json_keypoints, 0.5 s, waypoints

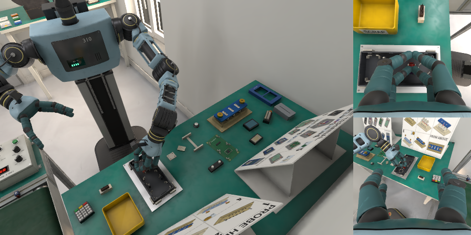R 479 -157 260, 65 56 -51, 60 -79 -11, 112, tips 19 -66 131, 19 66 131, -19 66 131, -19 -66 131. L 611 50 52, 10 -55 -83, -98 -18 0, 0, tips 19 6 130, 19 -6 131, -19 -8 131, -19 5 131. Base. Camera 1044 27 741, -63 26 -73, 44 90 -6
{"right": {"points": [400.9, -224.0, 321.9, 439.8, -104.7, 267.3, 518.5, -209.4, 253.4], "thumb": [18.6, -65.8, 131.2], "index": [18.6, 65.7, 131.2], "middle": [-18.6, 65.7, 131.2], "ring": [-18.6, -65.7, 131.2]}, "left": {"points": [599.2, 115.7, 151.4, 601.1, 48.0, 51.9, 620.8, 51.5, 51.9], "thumb": [18.6, 5.8, 130.5], "index": [18.6, -6.4, 130.7], "middle": [-18.6, -7.6, 131.1], "ring": [-18.6, 5.3, 131.1]}, "base": [0.0, 0.0, 0.000]}

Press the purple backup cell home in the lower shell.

{"right": {"points": [401.0, -224.0, 321.8, 440.0, -104.7, 267.2, 518.7, -209.4, 253.3]}, "left": {"points": [599.2, 115.9, 140.4, 601.0, 48.2, 40.8, 620.7, 51.7, 40.8], "thumb": [18.6, 1.7, 128.9], "index": [18.6, -1.6, 128.7], "middle": [-18.6, -0.4, 128.2], "ring": [-18.6, -2.2, 129.0]}}
